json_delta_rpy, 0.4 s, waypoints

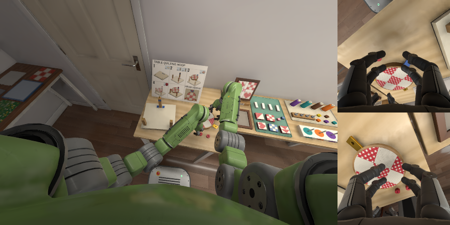R 535 -279 933, -9 8 -99, -61 -79 0, 36, tips 19 -26 147, 18 26 147, -18 26 147, -18 -26 147. L 411 -130 933, 10 -8 -99, 62 79 0, 37, tips 18 26 146, 18 -26 147, -18 -25 146, -18 26 146. Base. Camera 99 7 1650, 51 5 -86, 10 -99 0

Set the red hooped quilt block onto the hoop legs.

{"right": {"position": {"x": 1.1, "y": -0.9, "z": -1.1}, "rotation": {"roll": 0.1, "pitch": 0.1, "yaw": 0.0}, "grip": 0.28, "thumb": {"thumb_x": 0.0, "thumb_y": -0.4, "thumb_z": -0.1}, "index": {"index_x": 0.0, "index_y": -0.3, "index_z": 0.1}, "middle": {"middle_x": 0.0, "middle_y": 0.3, "middle_z": 0.1}, "ring": {"ring_x": 0.0, "ring_y": -0.3, "ring_z": 0.1}}, "left": {"position": {"x": 1.3, "y": -0.6, "z": -1.1}, "rotation": {"roll": 0.0, "pitch": 0.2, "yaw": 0.0}, "thumb": {"thumb_x": 0.0, "thumb_y": 0.1, "thumb_z": 0.0}, "index": {"index_x": 0.0, "index_y": 0.1, "index_z": 0.0}, "middle": {"middle_x": 0.0, "middle_y": 0.4, "middle_z": 0.1}, "ring": {"ring_x": 0.0, "ring_y": -0.6, "ring_z": -0.1}}, "base": {"forward": 18.5, "left": -45.5, "turn_left": 3.7}}
